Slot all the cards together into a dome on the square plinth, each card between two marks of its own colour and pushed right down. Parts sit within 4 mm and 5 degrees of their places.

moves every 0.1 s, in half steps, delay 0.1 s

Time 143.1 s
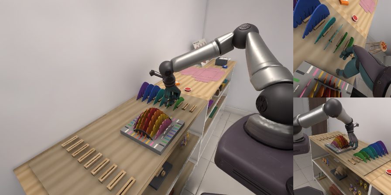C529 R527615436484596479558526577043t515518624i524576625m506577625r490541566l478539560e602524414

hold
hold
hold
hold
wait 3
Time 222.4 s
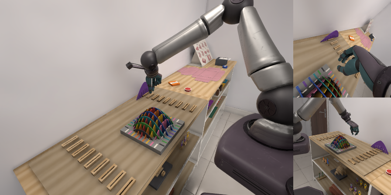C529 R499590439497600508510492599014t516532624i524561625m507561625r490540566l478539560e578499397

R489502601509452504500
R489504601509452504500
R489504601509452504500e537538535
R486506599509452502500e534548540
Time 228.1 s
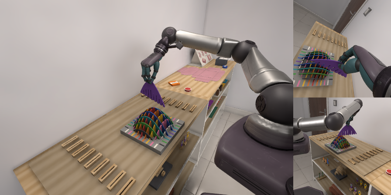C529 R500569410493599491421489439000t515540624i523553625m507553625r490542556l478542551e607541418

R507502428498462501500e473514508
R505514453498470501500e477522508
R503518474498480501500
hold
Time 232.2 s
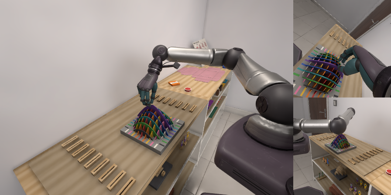C529 R497591397500600500439500421013t515533624i523561625m506561625r490540562l478539556e599548421

R499522496r500500502
R501524498r500500502l501500502
R502526499t501499500r500500502
R502528499r500500502
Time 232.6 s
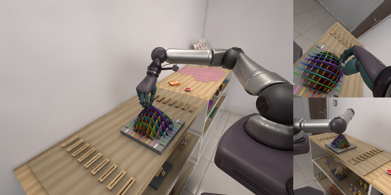C529 R497594396500600500439500420013t514534624i523561625m506561625r490540565l479539558e598549421

R501528498l500500501
R501524498t502498500l500500501e501518502
R501518498t503498501e501518502
hold
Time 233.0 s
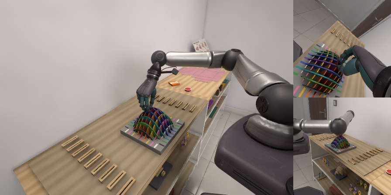C529 R496597397500600501439500421013t514534623i523561625m506561625r490540566l479539559e598551421

hold
Rt503497501
hold
Rt504497501
hold
R504504499t504482501i500513500m500513500
R504490499t504472500i500518500m500518500
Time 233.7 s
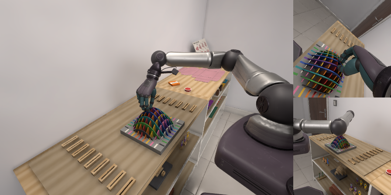C529 R496597396500600501440501420024t515529624i524567625m506567625r490540566l479539559e598551421

R504472499t504469500i500517500m500517500
R504446499t501484499
R507426494t498501500e499468496
R513412488t497508500e507464494
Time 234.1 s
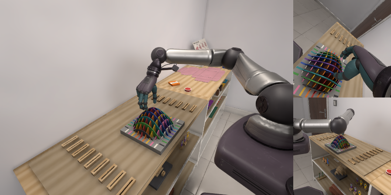C529 R497588396500600500439500420058t517507624i524580625m506580625r490540566l479539559e598547421

R522406481
R529406477
R531416477
R529434477
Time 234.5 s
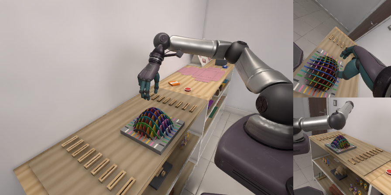C529 R501574393500600500439500421053t515512624i524580625m506580625r490540566l479539559e601540419

R522456483
R514478490
R507490494
hold
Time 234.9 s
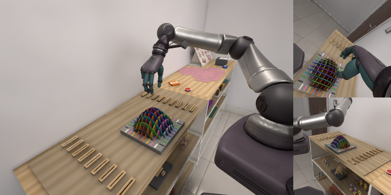C529 R504568391500600500439500420053t515513624i524580625m506580625r490540566l479539559e603536418

hold
hold
hold
hold
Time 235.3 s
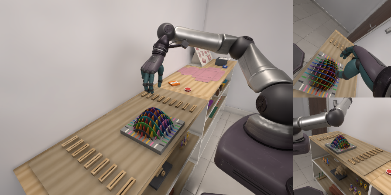C529 R504568391500600500439500420053t515513624i524580625m506580625r490540566l479539559e603536418

hold
hold
hold
hold
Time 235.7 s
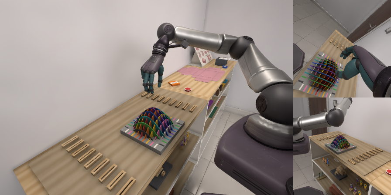C529 R504568391500600500439500420053t515513624i524580625m506580625r490540566l479539559e603536418

done
